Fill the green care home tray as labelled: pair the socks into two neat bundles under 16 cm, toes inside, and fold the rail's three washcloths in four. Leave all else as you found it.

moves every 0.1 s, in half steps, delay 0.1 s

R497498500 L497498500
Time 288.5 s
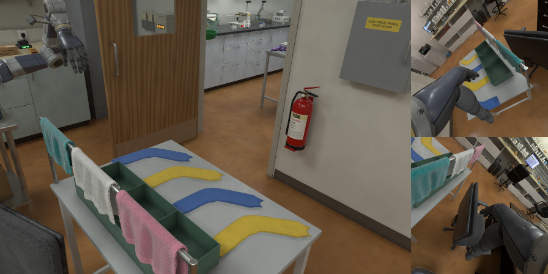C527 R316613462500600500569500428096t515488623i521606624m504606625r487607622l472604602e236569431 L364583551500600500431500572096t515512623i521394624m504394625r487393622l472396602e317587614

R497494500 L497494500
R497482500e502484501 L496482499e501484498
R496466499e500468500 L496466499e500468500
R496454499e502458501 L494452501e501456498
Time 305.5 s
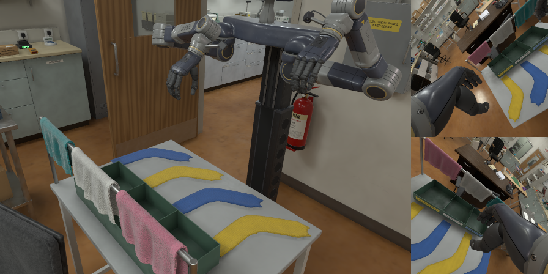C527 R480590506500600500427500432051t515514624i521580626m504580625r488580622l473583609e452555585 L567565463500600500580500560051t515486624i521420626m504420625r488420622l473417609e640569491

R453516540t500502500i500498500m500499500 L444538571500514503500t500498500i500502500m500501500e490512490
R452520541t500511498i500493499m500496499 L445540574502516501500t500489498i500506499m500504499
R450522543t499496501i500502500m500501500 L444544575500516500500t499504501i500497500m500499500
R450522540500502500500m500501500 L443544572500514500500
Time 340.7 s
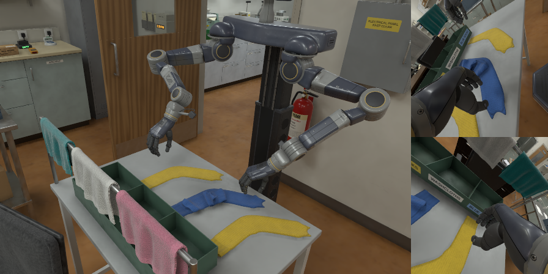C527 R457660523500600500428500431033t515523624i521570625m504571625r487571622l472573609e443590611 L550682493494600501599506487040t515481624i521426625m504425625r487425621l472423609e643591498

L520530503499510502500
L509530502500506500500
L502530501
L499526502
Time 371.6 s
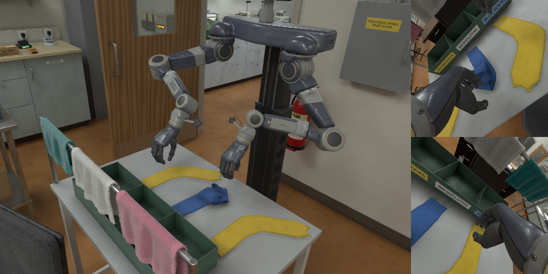C527 R463663510499600499426499433017t515533623i521564625m504566625r487566622l472568609e447593597 L529672510513599509581484557040t515480625i521426625m504426625r488425621l473423609e621632511

R527520448496502502500 L525472476495512506500e541454478
R525520454497504500500 L525474474495512506500e544440468
R522520457499504502500 L526478472495510506500e545440476
R521522458499502502500 L526482469496510505500
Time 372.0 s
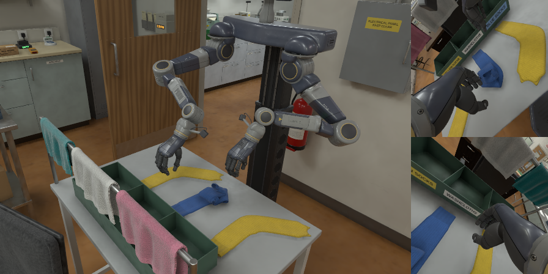C527 R468668498498600498425497434022t515529624i521565626m504565625r487566622l472568609e453596585 L534666504508600505586491550040t515480625i521426625m504426625r488425621l473423609e630622506

R520522460 L526486465499512504500
R517522460 L527486458499514504500
R519522462 L529488452498512503500
R518524463499502502500 L528488446498512503500
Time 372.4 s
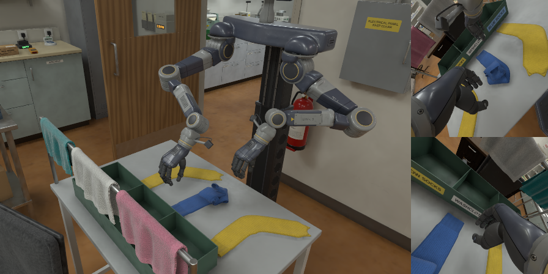C527 R473673489498600498424497435022t515528624i521565626m504565625r487566622l472568609e461598575 L540663496505600502590494543040t515480625i521426625m504426625r488425621l473423609e640609504

R518524463 L527488440499512504500
R515526466 L527490440499512504500
R512528471498500499500 L526492439498512503500
R508530479 L526492439499514502500
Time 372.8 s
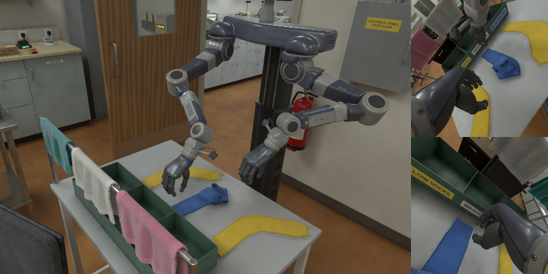C527 R477679480497600498424496436022t515528624i521565626m504565625r487566622l472568609e470601568 L546661483503600501594497534040t515480625i521426625m504426625r488425621l473423609e645594502

R508532483 L523494442500514503500
R504534491 L520496447499510504500
R502532497499502502500 L516496455498508503500
R500528500 L514496465499508502500
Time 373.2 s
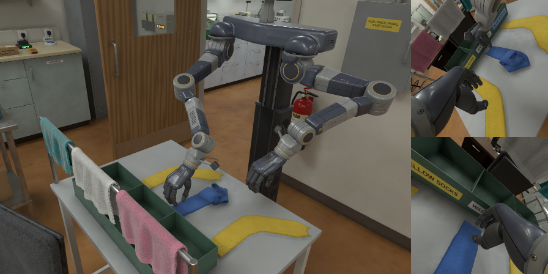C527 R478686476498600498424497436022t515528624i521565626m504565625r487566622l472568609e477604564 L551660469500600500597500525040t515480625i521426625m504426625r488425621l473423609e646585499

R500526503 L510498477500506500500
R500518503 L505500486500504500500
R499510504 L502500494
hold
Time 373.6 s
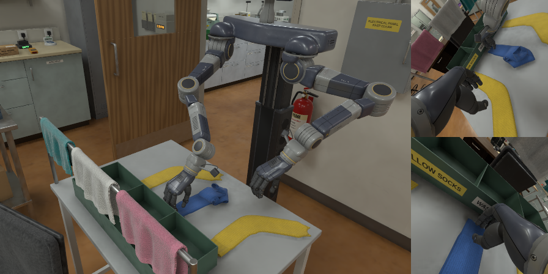C527 R478692475497600498423496436022t515528624i521565626m504565625r487566622l472568609e481607563 L553660463500600500598500521040t515480625i521426625m504426625r488425621l473423609e646586499

R500500503
L500498503
hold
hold
R500500503
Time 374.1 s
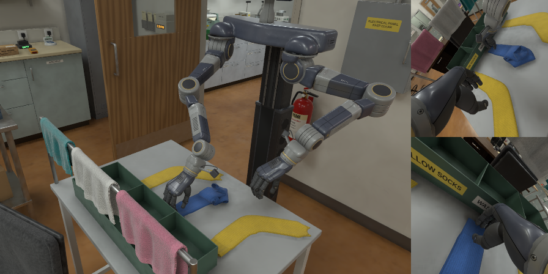C527 R478693475497600498423496436022t515528624i521565626m504565625r487566622l472568609e482607563 L553660462500600500598500521040t515480625i521426625m504426625r488425621l473423609e645586499

R500504503
R500506503
R500504503
R500502503
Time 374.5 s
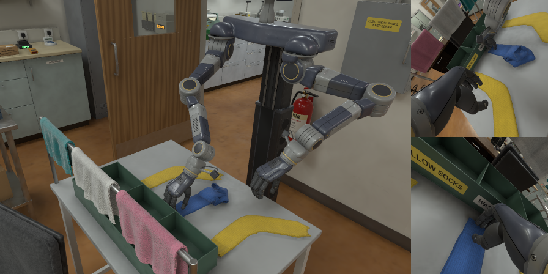C527 R478694475497600498423496436022t515528624i521565626m504565625r487566622l472568609e483608563 L553660462500600500598500521040t515480625i521426625m504426625r488425621l473423609e645586499

hold
Rt501500501
hold
Rt501503500i500495499m500496500r500495500l500496500
R501500506t501505500i500494500r500494500l500495500
R502502507t501505500m500495500r500494500l500495500
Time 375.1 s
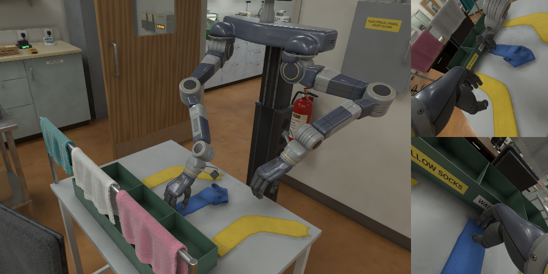C527 R478694475497600498423496436018t515530624i521563625m504563625r487563622l472566609e483608562 L553660462500600500598500521040t515480625i521426625m504426625r488425621l473423609e645586499

Rt500505500i500496500m500495500r500494500l500495500
R502500507t500505500i500494500m500495500r500494500l500495500
R502500507500500500500t500505500m500495500r500494500l500495500
R502500507t500505500i500494500m500495500r500494500l500494500
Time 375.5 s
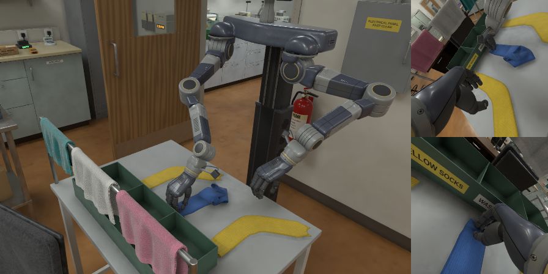C527 R479694476497600498423496436005t515536625i521556626m504556625r487555622l472559609e482608563 L553660462500600500598500521040t515480625i521426625m504426625r488425621l473423609e645586499

R502500507t500505500i500494500m500495500r500494500l500494500
R504502505t500506500i500494499m500495500r500494499l501494500
R504502505t500507499i500493498m500495499l501494500
R504502508t500507499i500494498m500494499
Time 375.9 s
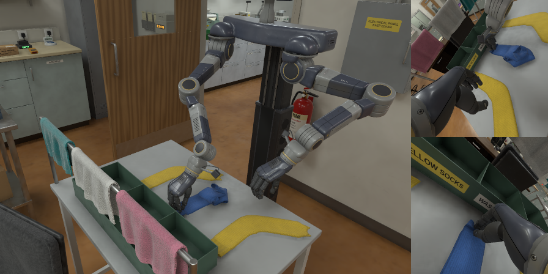C527 R479694476497600497423496436000t515539626i521553626m504552626r487548622l472552610e482608563 L553660462500600500598500521040t515480625i521426625m504426625r488425621l473423609e645586499

Rt500508497m500498499
Rt501517494i499489496m501496498
R502502504t502525490i498485494m501494497
Rt502526490i498484494m501494497
hold
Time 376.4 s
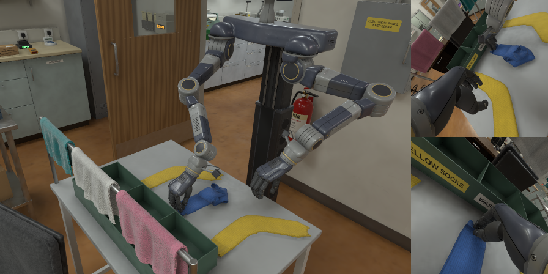C527 R480694477497600497423496436000t515540625i522553626m504550626r487547621l473549609e481608563 L553660462500600500598500521040t515480625i521426625m504426625r488425621l473423609e645586499

Rt502525490m500493497
hold
hold
Rm501493496
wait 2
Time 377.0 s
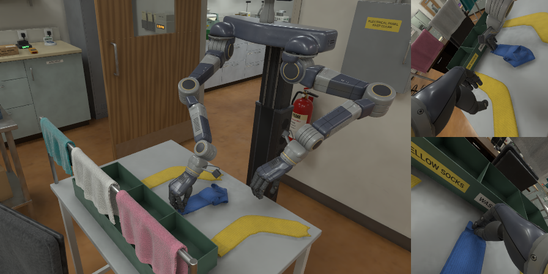C527 R480694477497600498423496436000t515542625i526549625m504550626r487547621l473549609e482608563 L553660462500600500598500521040t515480625i521426625m504426625r488425621l473423609e645586499

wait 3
R499498504
R501492506
R502484504
R504474505e488496506
R507464510
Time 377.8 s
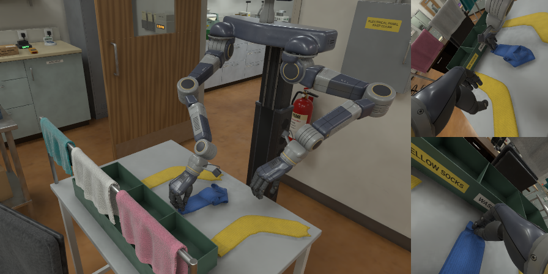C527 R480692477497600498423496436000t515542625i526549625m504551626r487547621l473549609e480607564 L553660462500600500598500521040t515480625i521426625m504426625r488425621l473423609e645586499

R510460513
R515460516
R521460518
R528462523
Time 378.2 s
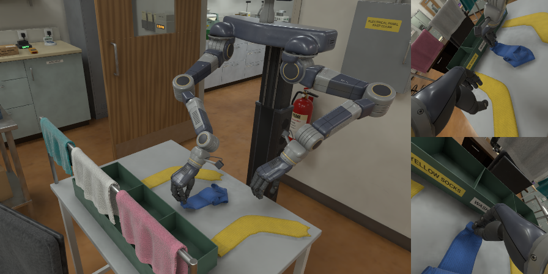C527 R483683480497600497423496436000t515542625i526549625m504551626r487547621l473549609e474604566 L553659462500600500598500521040t515480625i521426625m504426625r488425621l473423609e645586499

R532464524
R535474526
R537484528e497490498
R540490527501502498500e503484490
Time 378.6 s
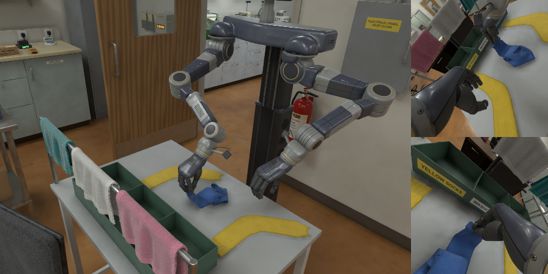C527 R490677485497600497423496436000t515542625i526549625m504551626r487547621l473549609e472601567 L553660462500600500598500521040t515480625i521426625m504426625r488425621l473423609e645586499

R540494527502504497500e507486488
R541498528502506497500
R541498528502506497500
R541498528502504497500
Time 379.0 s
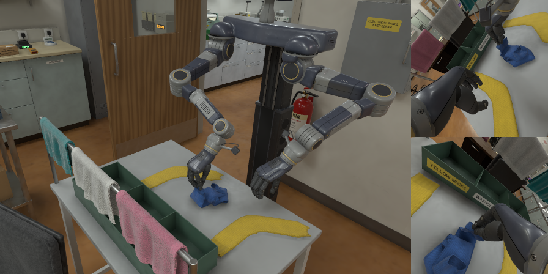C527 R498676490498600499421498438000t515542625i526549625m504551626r487547621l473549609e472599565 L553660462500600500598500521040t515480625i521426625m504426625r488425621l473423609e645586499

R541500526501504498500
R541508526501504498500
R536516525501504498500
R535522524500504500500
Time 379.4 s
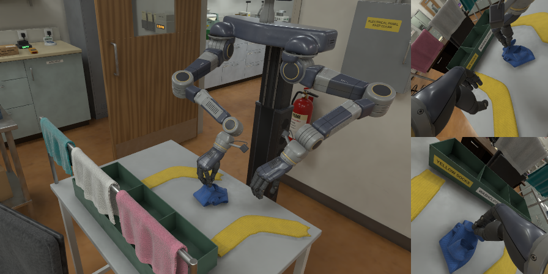C527 R507677495500600500419500441000t515543625i526549625m504551626r487547621l473549609e475601564 L553660462500600500598500521040t515480625i521426625m504426625r488425621l473423609e645586499

R530524520500506500500
R527524518500504500500e523508490
R519520514500502500500e518496486
R513512510500502500500e513494490
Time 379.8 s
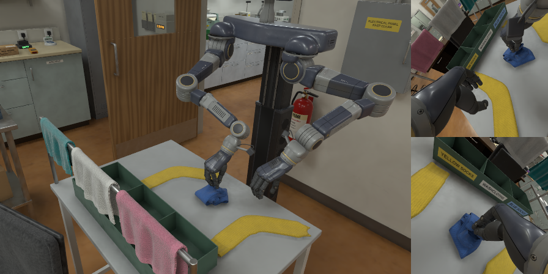C527 R513682499500600500417500444000t515543625i526549625m504551626r487547621l473549609e480604562 L553660462500600500598500521040t515480625i521426625m504426625r488425621l473423609e645586499

R506506505
hold
hold
R500498503
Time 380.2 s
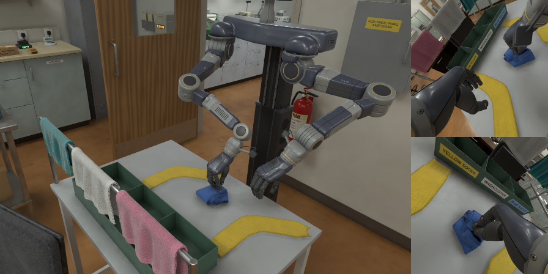C527 R515684500500600500417500445000t515543625i526549625m504551626r487547621l473549609e481603561 L553660462500600500598500521040t515480625i521426625m504426625r488425621l473423609e645586499

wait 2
R504500505502500497500
R508502509503500492500
R510502510506500489500
R510502510507500490500
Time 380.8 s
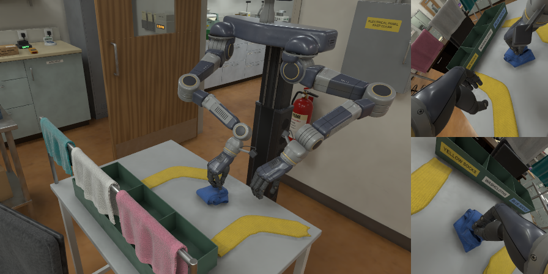C527 R516684501503600501417503445000t515543625i526549625m504551626r487547621l473549609e481603561 L553660462500600500598500521040t515480625i521426625m504426625r488425621l473423609e645586499

hold
hold
hold
R499496502501500496500
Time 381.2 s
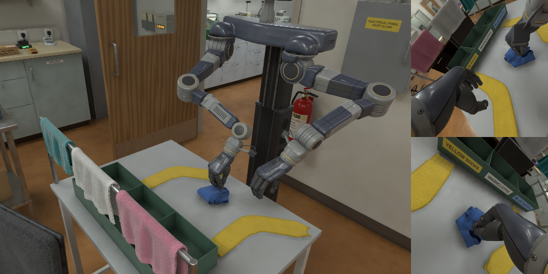C527 R518685502507600505417509445000t515543625i526549625m504551626r487547621l473549609e480603562 L553660462500600500598500521040t515480625i521426625m504426625r488425621l473423609e645586499

R499494502502500494500t502517493i494492496m500496497r500503501l499503500
R497494500504500495500t501502498i495503500m500505499r500509501l498510501
R497494500505500494500t501489499i497514501m500511499r500513501l499515501
R497492500505500494500t502485500i499516501m500511500r501510500l501514500
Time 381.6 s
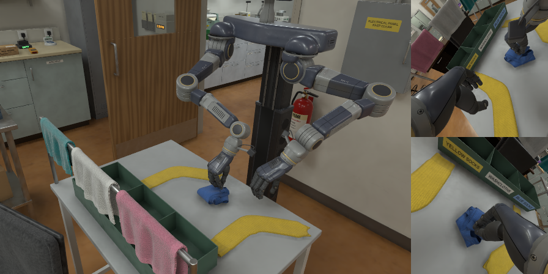C527 R518684502510599507417512445000t513544624i522551626m504554626r487551622l472552610e479603562 L553660462500600500598500521040t515480625i521426625m504426625r488425621l473423609e645586499

R499492502504500495500t502485500i499512499m500509500r500509499l501509499
R499496502502500497500t500493500i499504499m500504500l501504499
Rt500499500i500499499m500501500r500504500
hold
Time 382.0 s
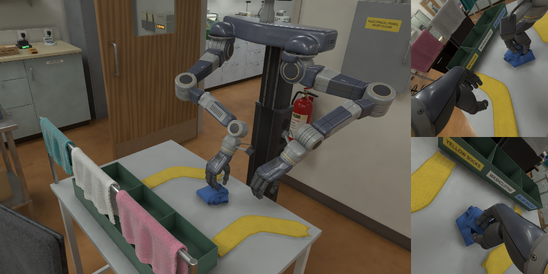C527 R517683501514599510418517445022t515528624i521566625m504565625r487563621l472566609e478603563 L553660462500600500598500521040t515480625i521426625m504426625r488425621l473423609e645586499

hold
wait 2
R499502502t500496500i500504500m500503500r500504500l500504500
R496504502t500490500i500510500m500509500r500510500l500510500
R496508502m500509500
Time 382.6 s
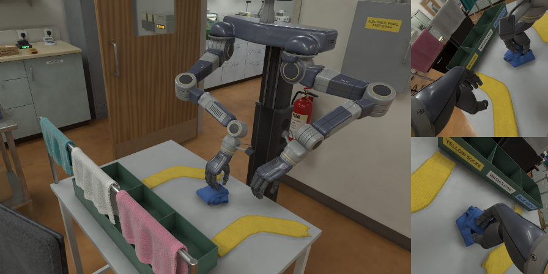C527 R517683501514599510418517445022t515529624i521565625m504566625r488566622l473568609e478603563 L553660462500600500598500521040t515480625i521426625m504426625r488425621l473423609e645586499

R499512502
R507512508
R516510515
R523508520
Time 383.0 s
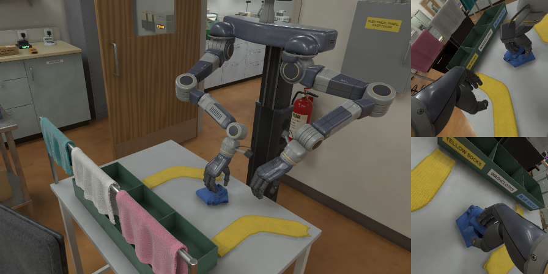C527 R518686502514599510418517445040t515520624i521574625m504574625r488575622l473577609e479604563 L553660462500600500598500521040t515480625i521426625m504426625r488425621l473423609e645586499

R527508520
R529508522
R526506522
R524504521
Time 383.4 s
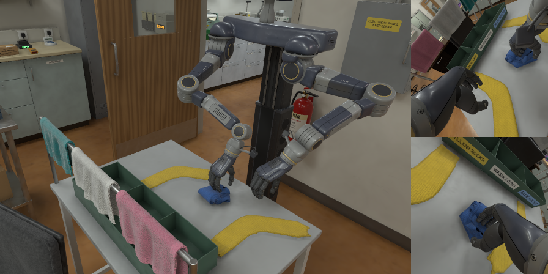C527 R523688505514599510418517445040t515519624i521574625m504574625r488575622l473577609e481605562 L553660462500600500598500521040t515480625i521426625m504426625r488425621l473423609e645586499

R526504519
R524502518
R520500517
R516496515
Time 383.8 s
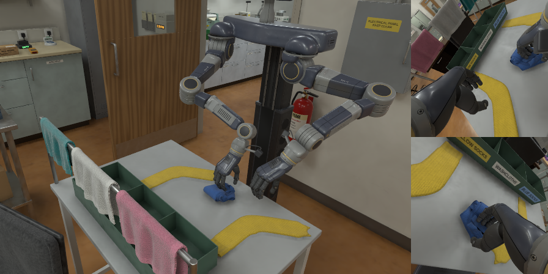C527 R528689509514599509418517445040t515519624i521574625m504574625r488575622l473577609e483606562 L553660462500600500598500521040t515480625i521426625m504426625r488425621l473423609e645586499

R515490514
R513480512i499500500
R510474510
R507472508e496496499
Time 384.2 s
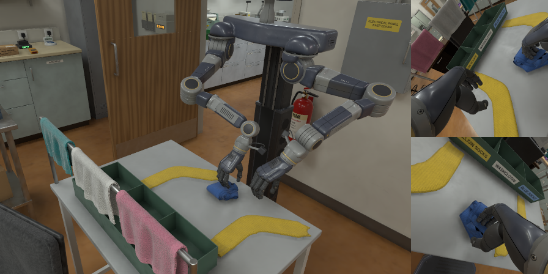C527 R531687512514599510418517445040t515519624i521574625m504574625r488575622l473577609e484606561 L553660462500600500598500521040t515480625i521426625m504426625r488425621l473423609e645586499

R504474505
R502480504i501500500
R500488503
hold
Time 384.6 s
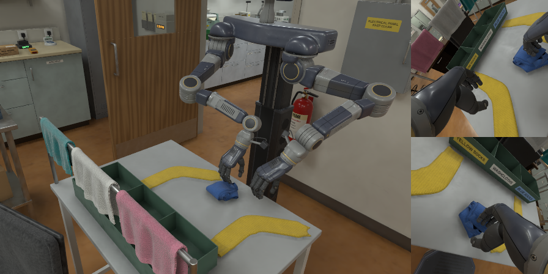C527 R532681512514599509418517445040t515519624i521575625m504574625r488575622l473577609e483605561 L553660462500600500598500521040t515480625i521426625m504426625r488425621l473423609e645586499

hold
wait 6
Rt500499501i500502500
Rt500487501i500516499m500508500r500503500l500501500
R500498503t498469498i500535493m500521498r499518499l499509499
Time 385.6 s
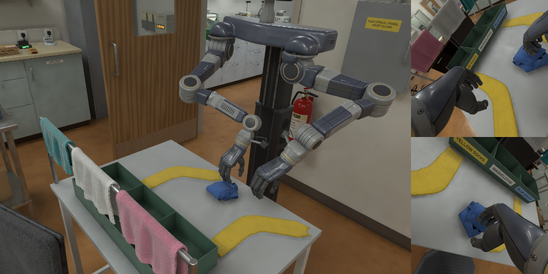C527 R532681512514599510418517445042t515518625i521576625m504575625r488575622l473577609e483604561 L553660462500600500598500521040t515480625i521426625m504426625r488425621l473423609e645586499

Rt498457490i500544487m500539492r500533495l499521495
Rt501461484i500537483m500543485r500542488l497535486
Rt501474484i500521488r501536485l497536479
Rm500516491r500521489l499523483
